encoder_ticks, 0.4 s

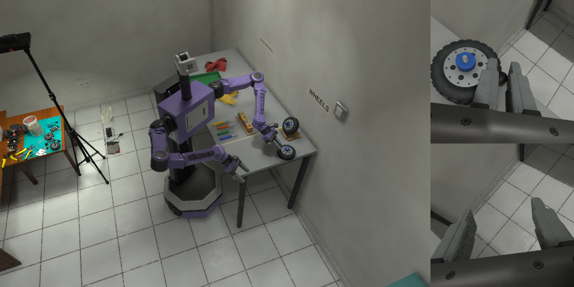R joints 109 43 64 119 23 60 67, 579 -81 148, 76 24 -60, 30 -95 1, 70. L joints 97 66 67 121 8 66 67, 592 270 105, 81 7 -58, 8 -100 0, 15. Torso joints 696. Base. Camera 1120 -900 1523, -45 48 -75, 74 67 -2
3283,2540,2777,3399,2315,2727,2807,70,3150,2804,2816,3421,2142,2799,2815,15,696,0,0,2048

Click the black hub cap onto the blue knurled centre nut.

3283,2539,2777,3399,2315,2727,2807,70,3149,2824,2815,3388,2169,2746,2800,0,696,0,0,2048
